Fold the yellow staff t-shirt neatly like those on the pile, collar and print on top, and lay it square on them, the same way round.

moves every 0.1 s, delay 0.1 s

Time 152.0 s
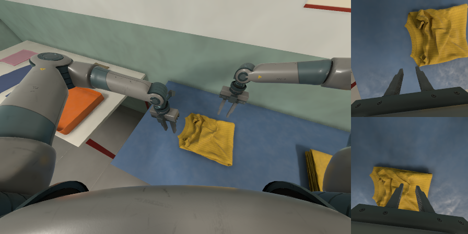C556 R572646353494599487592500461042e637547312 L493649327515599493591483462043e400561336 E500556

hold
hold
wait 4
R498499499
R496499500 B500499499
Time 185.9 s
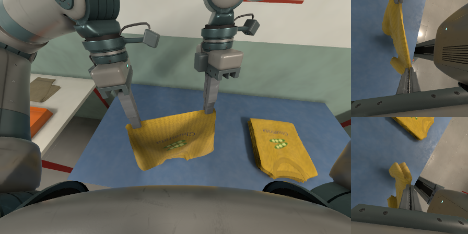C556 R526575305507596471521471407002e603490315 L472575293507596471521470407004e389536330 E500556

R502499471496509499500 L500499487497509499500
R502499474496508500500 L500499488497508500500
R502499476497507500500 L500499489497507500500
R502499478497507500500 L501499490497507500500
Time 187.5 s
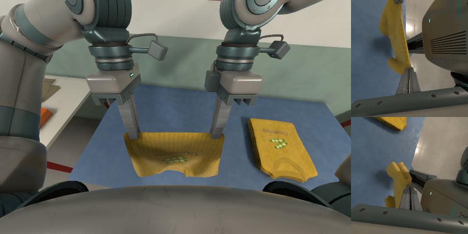C556 R527575285500593463501463407002e608487310 L473575285500593463500463407004e396539334 E500556

hold
hold
hold
hold
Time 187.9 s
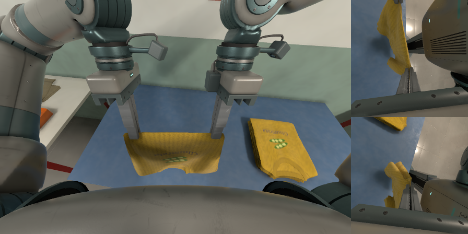C556 R527575285500593463501463407002e608487310 L473575285500593463500463407004e396539334 E500556

hold
hold
hold
hold
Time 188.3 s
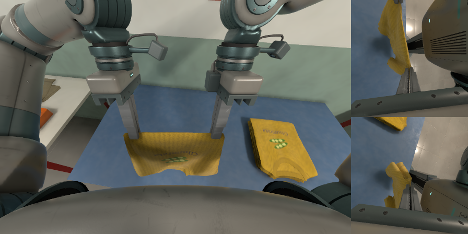C556 R527575285500593463501463407002e608487310 L473575285500593463500463407004e396539334 E500556

R500499498500501499500
hold
hold
R500499499500500500500
hold
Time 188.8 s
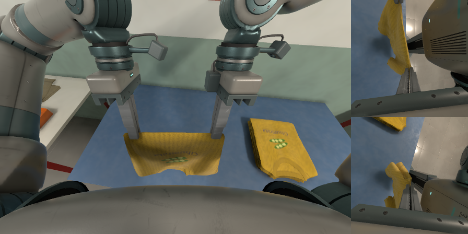C556 R527575285500593463500463407002e608487310 L473575285500593463500463407004e396539334 E500556

hold
hold
B500499500
B499494499
B498487498
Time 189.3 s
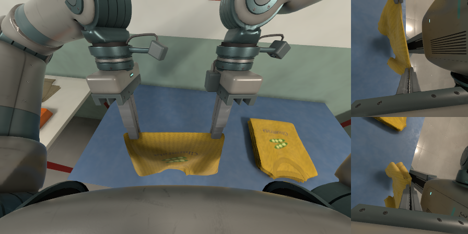C556 R527575285500593463500463407002e608487310 L473575285500593463500463407004e396539334 E500556

B497479497
B496472496
B494465495
B493458495
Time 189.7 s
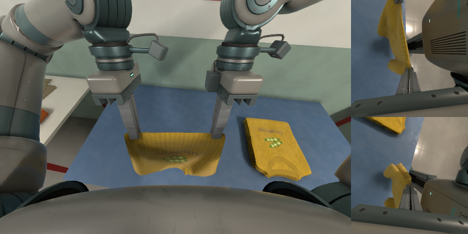C556 R528575285501593463500463407002e609487310 L473575285501593463500463407004e398539334 E500556

B492452494
B492447493
B491442492
B490438491
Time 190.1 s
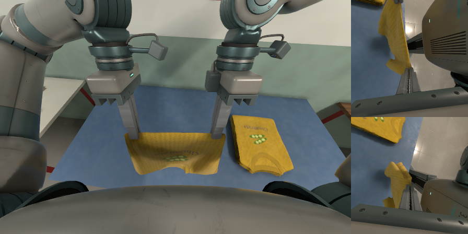C556 R527575285501593463500463407002e609487310 L473575285500593463500463407004e397539334 E500556

B489434491
B489431491
B489430491
B489429490
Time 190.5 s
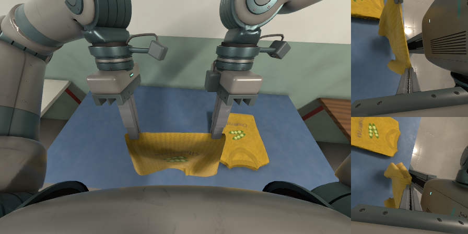C556 R527575285500593463500463407002e608487310 L473575285500593463500463407004e396539334 E500556

B489429490
B489430490
B489431490
B489433491
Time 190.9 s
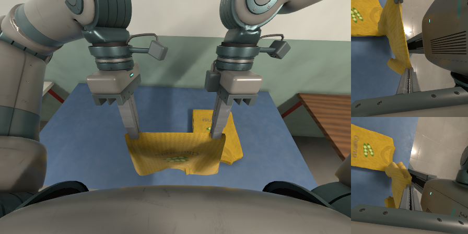C556 R527575285500593463500463407002e608487310 L473575285500593463501463407004e396539334 E500556

B489437492
B490441492
B491445492
B493450493
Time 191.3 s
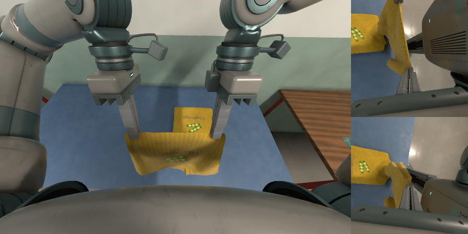C556 R527575285500593463500463407002e607487310 L473575285500593463501463407004e395539334 E500556

B494457494
B494463495
B495470496
B496477497
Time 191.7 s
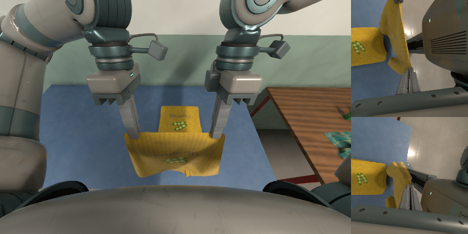C556 R527575285500593462500462407002e607487310 L472575285500593463501463407004e395539334 E500556

B498485498
B499492499
hold
hold
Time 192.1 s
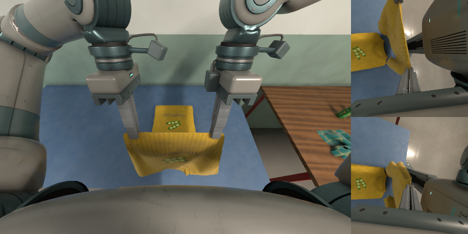C556 R527575285500593463500463407002e607487310 L472575285500593463501463407004e395539334 E500556

hold
hold
hold
hold
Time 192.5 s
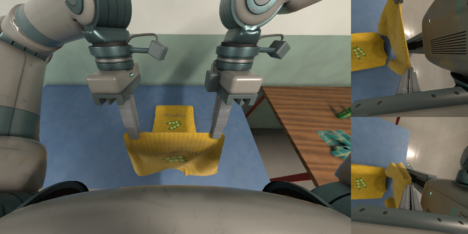C556 R527575285500593462500462407002e608487310 L473575285500593462500462407004e397539334 E500556

hold
hold
hold
hold
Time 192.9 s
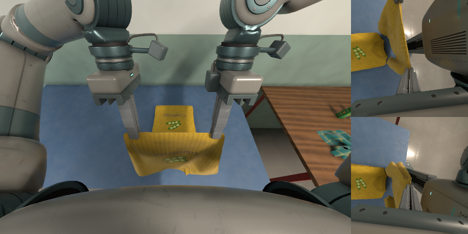C556 R527575285500593463500463407002e608487310 L473575285500593463500463407004e396539334 E500556

hold
hold
hold
hold
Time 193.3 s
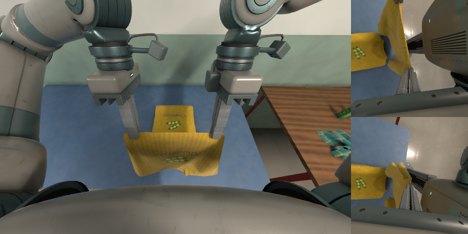C556 R527575285500593463500463407002e608487310 L473575285500593463500463407004e396539334 E500556

hold
hold
hold
hold
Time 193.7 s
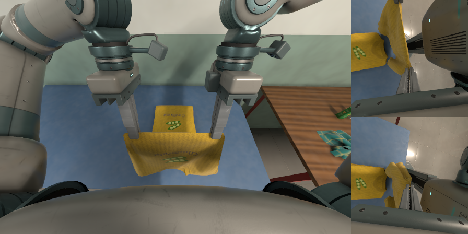C556 R527575285500593463500463407002e608487310 L473575285500593463500463407004e396539334 E500556

hold
hold
hold
hold
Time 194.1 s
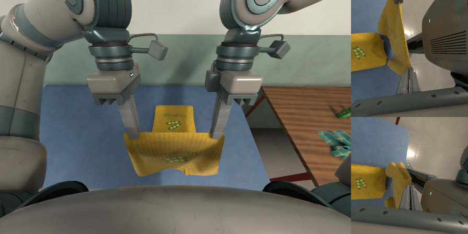C556 R527575285500593463500463407002e608487310 L473575285500593463500463407004e396539334 E500556

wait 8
B499500500
B492500500
B479500500
B465500500
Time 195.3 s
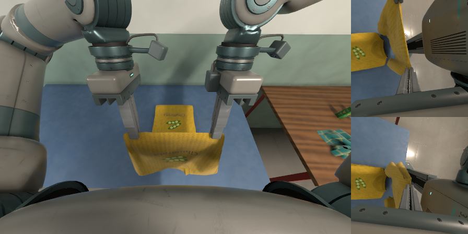C556 R527575285500593462500462407002e608487309 L473575284500593462501462407004e396539333 E500556

B453500499
B444500499
B440500500
B440500500
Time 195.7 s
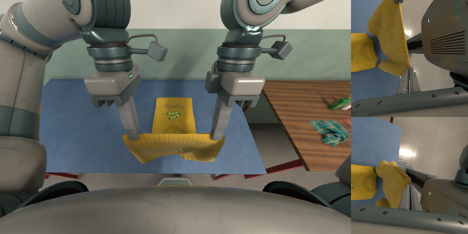C556 R527575284500593463500463407002e608486313 L473575284500593463500463407004e396538337 E500556

B445500500
B453500500
B465500500
B479500499
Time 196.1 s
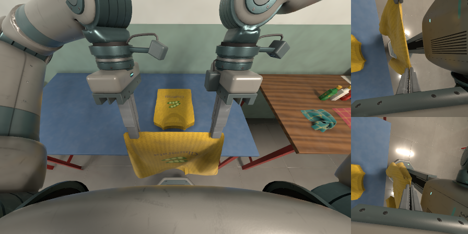C556 R527575286500593463500463407002e608487313 L473575286500593463501463407004e396539337 E500556

hold
hold
hold
hold
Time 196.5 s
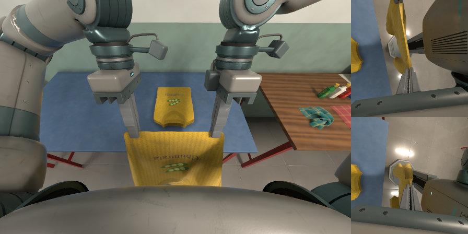C556 R527575286500593462500462407002e608487310 L473575286500593462501462407004e396539334 E500556

hold
hold
hold
hold
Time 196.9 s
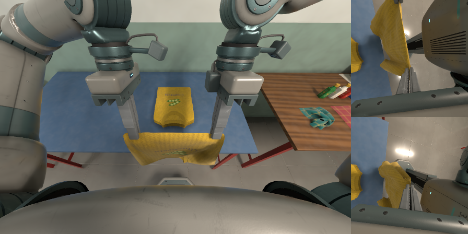C556 R527575285500593463500463407002e608487310 L473575285500593463500463407004e396539334 E500556

hold
hold
hold
hold
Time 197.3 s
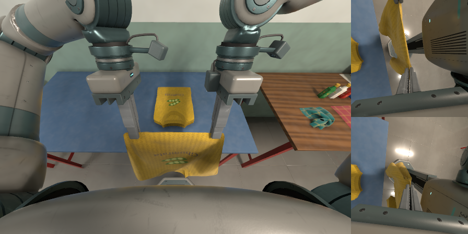C556 R527575285500593462500462407002e608487310 L473575285500593462501462407004e396539334 E500556

hold
hold
hold
hold
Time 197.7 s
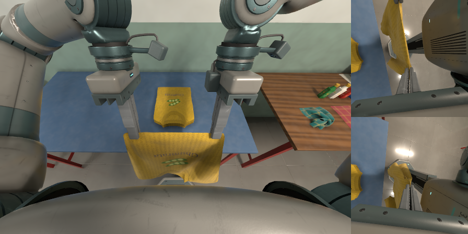C556 R527575285500593463500463407002e608487310 L473575285500593463500463407004e396539334 E500556

hold
hold
hold
hold
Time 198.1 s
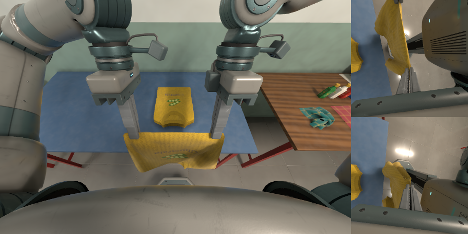C556 R527575285500593463500463407002e608487310 L473575285500593463500463407004e396539334 E500556

hold
hold
hold
hold
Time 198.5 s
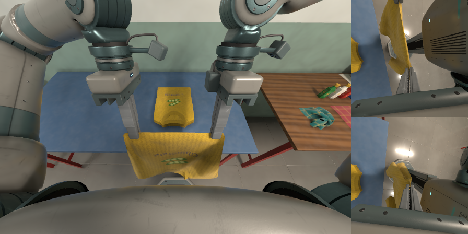C556 R527575285500593463500463407002e608487310 L473575285500593463500463407004e396539334 E500556

hold
hold
R500504499 L500503499
R500508499 L500508499
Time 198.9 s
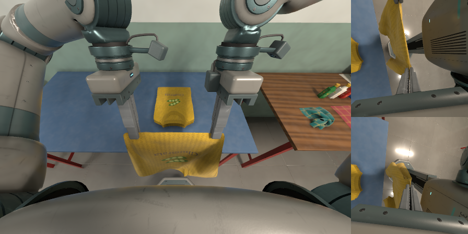C556 R527575285500593463500463407002e608487310 L473575285500593463500463407004e396539334 E500556

R500512498 L500512498
R499514499 L500515499
R499517499499500500500 L499517499499500500500
R499520499 L499520499
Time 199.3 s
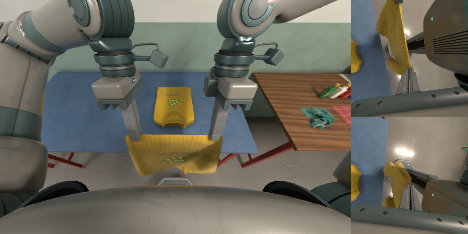C556 R527579285500593462500462407002e607488312 L473579285500593462500462407004e396541334 E500556

R499524499 L499524498
R499528499e493513514 L499527498
R500532499500500500500e491515515 L500532498499500500500
R500535498499500500500e490517517 L500535499
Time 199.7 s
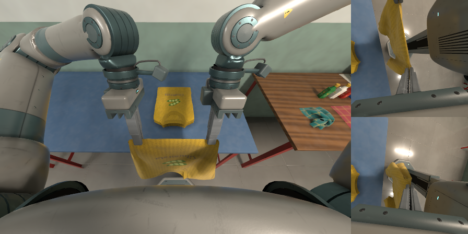C556 R527587285500592461500461408002e605492316 L472587285500592461501461408004e395548334 E500556

R499539499 L499539499
R499542499499500500500 L499542499499500500500
R499544499 L499545498
R499546499499500500500 L499546498499499500500
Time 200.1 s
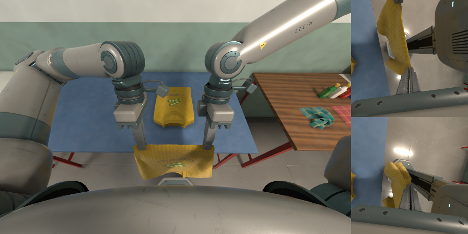C556 R527600285501592460501460408002e601498322 L472600285500592460501460408004e394559333 E500556

R499547499e486531522 L499547498
R499547499499500500500e486533521 L499547499499500499500
R499546499499500500500e487533520 L499546499498500499500
R499545500498500500500e487534518 L499545500
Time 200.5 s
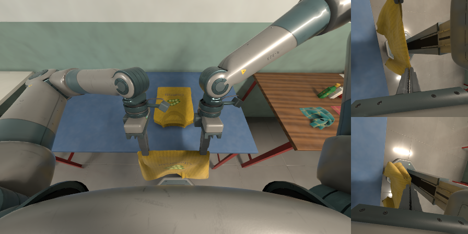C556 R526615285501591458500458409002e597508329 L472615285500591458501458409004e391572330 E500556

R499543500 L499542500499500500500
R500540500499500500500 L499540500499500500500
R500536500499500501500 L499536500
R500532500e499536509 L499533500499500500500
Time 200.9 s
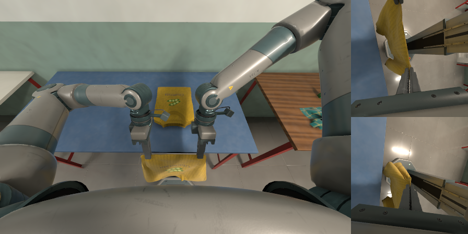C556 R526629285501590456501456410002e592519335 L472629285501590456501456410004e389583325 E500556

R500528500499500500500e506538508 L499528500
R500525500e504536506 L500524500
R500521500e503527505 L500520500499500500500
R500518500 L500518500
